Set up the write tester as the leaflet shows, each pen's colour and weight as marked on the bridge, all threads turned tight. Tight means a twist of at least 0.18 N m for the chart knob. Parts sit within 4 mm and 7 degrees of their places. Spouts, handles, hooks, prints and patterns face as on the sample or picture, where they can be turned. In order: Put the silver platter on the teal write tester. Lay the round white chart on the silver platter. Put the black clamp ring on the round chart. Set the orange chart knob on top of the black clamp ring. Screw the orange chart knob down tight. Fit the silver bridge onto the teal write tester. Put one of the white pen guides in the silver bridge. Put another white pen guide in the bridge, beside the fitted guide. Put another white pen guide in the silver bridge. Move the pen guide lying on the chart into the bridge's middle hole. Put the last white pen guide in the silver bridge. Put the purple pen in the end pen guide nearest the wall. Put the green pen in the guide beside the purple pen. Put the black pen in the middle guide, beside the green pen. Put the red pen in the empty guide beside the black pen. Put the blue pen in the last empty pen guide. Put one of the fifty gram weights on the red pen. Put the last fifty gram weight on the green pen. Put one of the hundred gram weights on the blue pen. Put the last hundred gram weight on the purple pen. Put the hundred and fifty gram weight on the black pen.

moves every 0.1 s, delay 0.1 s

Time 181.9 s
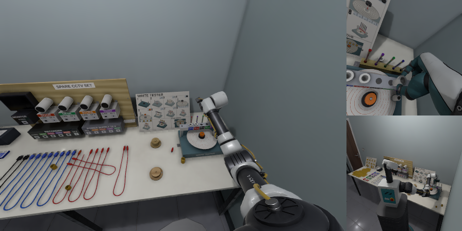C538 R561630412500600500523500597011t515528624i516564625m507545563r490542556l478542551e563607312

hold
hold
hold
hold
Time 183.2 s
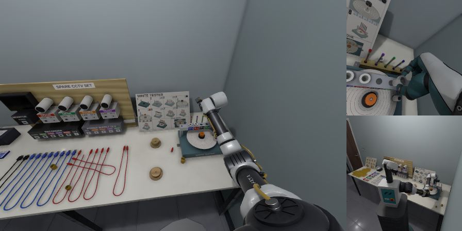C538 R561631412500600500523500597011t515528624i516564625m507545563r490542556l478542551e563608312

R497504499500500499500
R495510500500500498500
R495513500500500498500
R498511500
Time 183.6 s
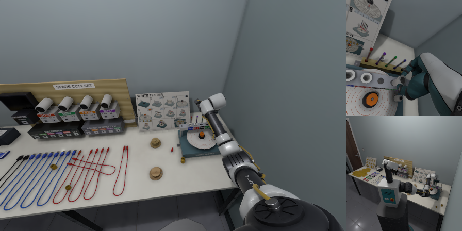C538 R560634413502600500523500597011t515528624i516564625m507545563r490542556l478542551e561609312

R499514499t502510497r500501500
R500518498
R500518498
R500514498
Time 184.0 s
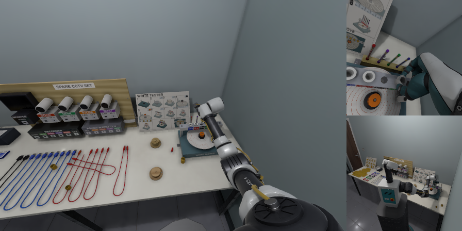C538 R560641413502600500523499597011t516528624i516564625m507545563r490543556l478542551e560611310

hold
R499501498
hold
hold
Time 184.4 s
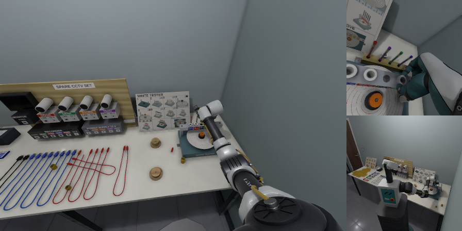C538 R560643413502600500524499597011t516529624i516564625m507545563r490543556l478542551e560611310

Rt500505499i500495499
Rt500499500i500499500
Rt500498500i500502500
Rt500496500i500504500
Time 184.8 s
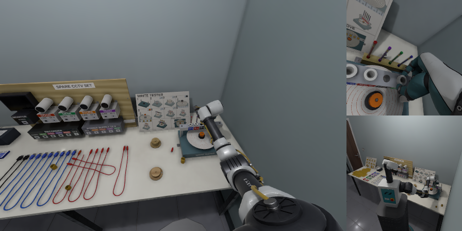C538 R560643413502600500523499597013t516527624i515566625m507545563r490543556l478542551e560611310

hold
Rt500498500m500500501
Rt500499500i500502500m500499505r500498503l500499501
Rt500499501m500498507r500497504l501498506
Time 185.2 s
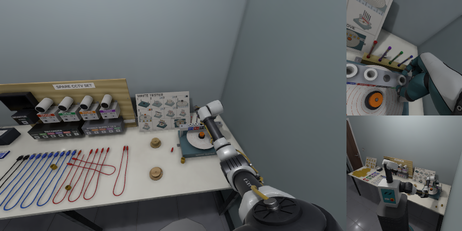C538 R560643413502600500523499597017t516525624i515569625m507544564r490543557l478541552e560611310

Rm500498507r500498507
Ri500501500m500500506l500499503
R500493499t500503500i500497500m500501505r500500505l500500504
R500486499501502501500t500507499i501492499m500501501r500500502l500500501
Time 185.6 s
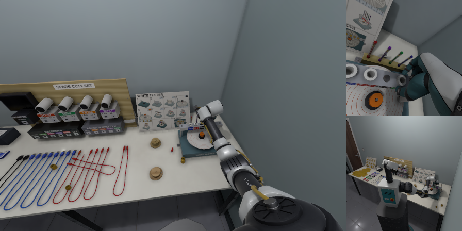C538 R560643413502600500523500597018t516524625i515570625m507543573r490540564l479539557e560611310

R501479497504505504500t500503500i500498500m500501502r500500502l500500502
R503479495507509507500t499500500l500500501
R506484491509512510500
R509491487510514511500
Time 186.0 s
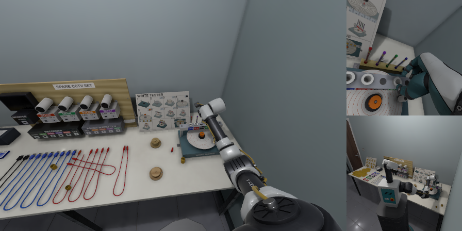C538 R561636412494600508533494594014t515527624i516568625m507544574r490540566l478539559e565611307

R511498484511514511500t500499500
R512503483511514511500
R511507483511514511500
R510508483510514512500
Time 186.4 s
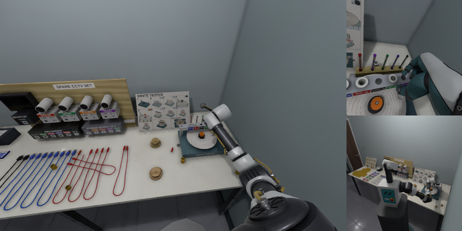C538 R565637407483596524551488585015t515526624i516568625m507544574r490540566l478539559e578613297

R510509483510514512500
R510508484510514511500
R510508484511514511500
R510508484511514512500
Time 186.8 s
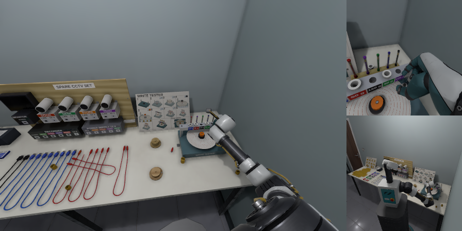C538 R568641401476588541568486572015t515526624i515568625m507544574r490540566l478539559e587613287

R510509483511514512500
R509509484510514511500
R509509484510514511500
R509509485510514511500
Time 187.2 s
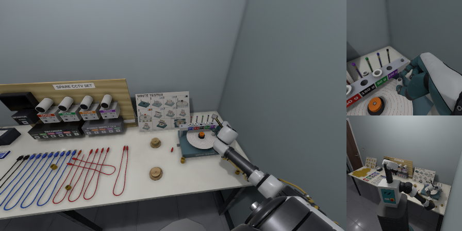C538 R572644396472577557582488556015t515526624i515568625m507544574r490540566l478539559e592612278

R509511487511514512500
R508513490511514512500
R505514496510514511500
R501513502509513510500
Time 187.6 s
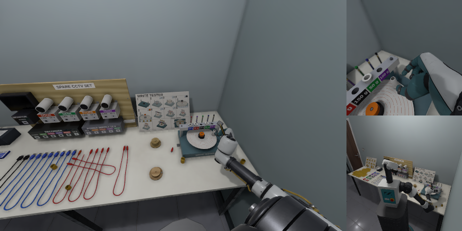C538 R576649393473564572592494539015t515526624i515568625m507544574r490540566l478539559e591616273

R497510506507510508500
R496507507505507506500
R497504505503504503500
hold
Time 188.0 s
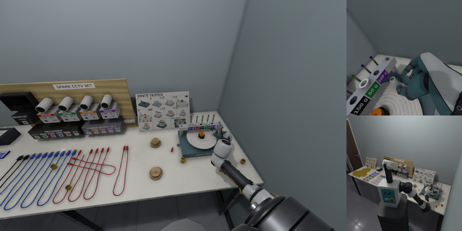C538 R575652395476556579596500529015t515526624i515568625m507544574r490540566l478539559e584621273

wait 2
R499498500
hold
R498500503
R497504508
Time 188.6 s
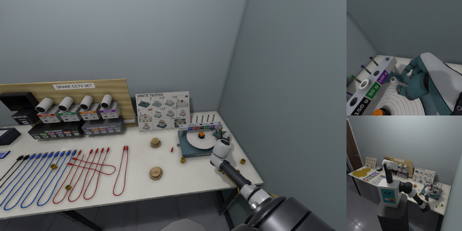C538 R575652396477556579596500528015t515526624i515568625m507544574r490540566l478539559e583621274

R496507513
R495508514
R495507513
R496506510
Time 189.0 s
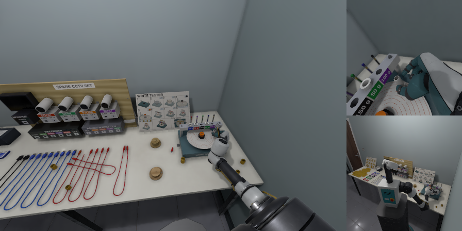C538 R574655401477556579596500528015t515526624i515568625m507544574r490540566l478539559e577624278

R497504507
hold
hold
hold
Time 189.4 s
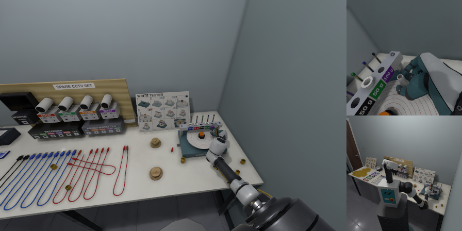C538 R573657403477556579596500528015t515526624i515568625m507544574r490540566l478539559e574624279

Rt500505500i500495500
hold
Rt500505500i500495500
Rt500504500i500495500
Rt500504500i500495500
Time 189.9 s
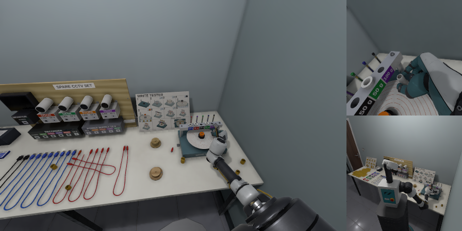C538 R573657403477556579596500528007t515531624i515563626m507544574r490540566l478539559e574624279

Rt500502500i500496500
Rt500504499i501496499m500500499
Rt500508497i501492497m500500497r500500498l501500498
Rt501512496i502489496r500500497
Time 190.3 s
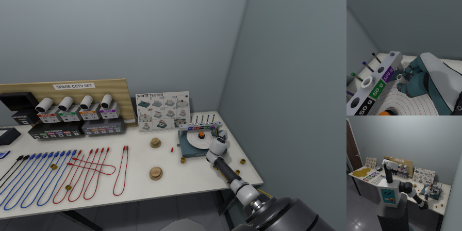C538 R573657403477556579596500528006t515532625i516561626m507544573r490540565l479539559e574624279

Rm500500497l501500497
Rt501512497i502489497m500500497r500500497
Rm500500497r500500497l500500498
Rm500500497l500500498
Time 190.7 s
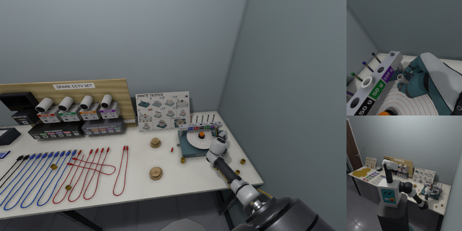C538 R573657403477556579596500528004t515533624i516561626m507544569r490540561l479539556e574624279

Rm500500497r500500497l500500498
hold
Ri501488496m500500497r500501497l500501498
hold
R499499500m500500497l500501498
Rr499501498
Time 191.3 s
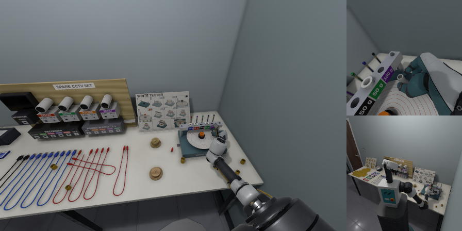C538 R573657403477556579596500528005t515533624i515560626m507544564r491541557l479541552e574625279

hold
R499498500m500501499r499501499l500501499
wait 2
R499492496498500499500
R499484491496499497500
R498479485491498494500
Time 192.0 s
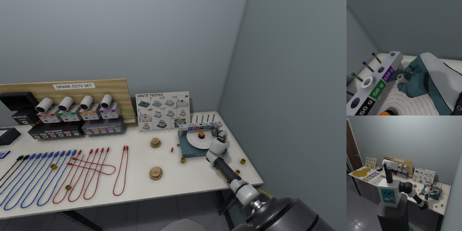C538 R573656402477557579596500528005t515533624i515560626m507545563r490542556l478542551e576624279

R496480481486496491500
R492486478483495490500
R489493478482495489500
R487500477482496489500
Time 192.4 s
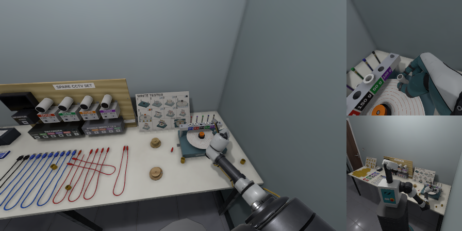C538 R572650395480573566594495534005t515533624i515560626m507545563r490542556l478542551e580622278

R485503478482496490500
R485505478482496490500
R485505479482495489500
R485505479482495489500
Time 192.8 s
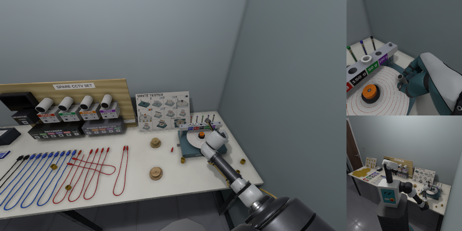C538 R567653386488588546591491540005t515533624i515560626m507545563r490542556l478542551e575625278

R486506479482495489500
R485506478482496489500
R485506478482496489500
R485506479482496490500
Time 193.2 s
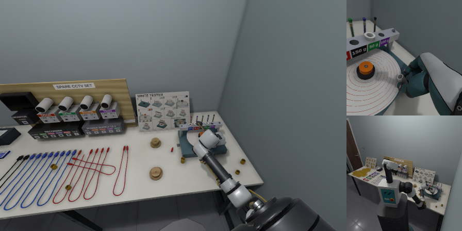C538 R562656377500597523587489548005t515533624i515560626m507545563r490542556l478542551e565629278

R485507479482495490500
R485507478482495489500
R485507478482495489500
R485507478482496489500
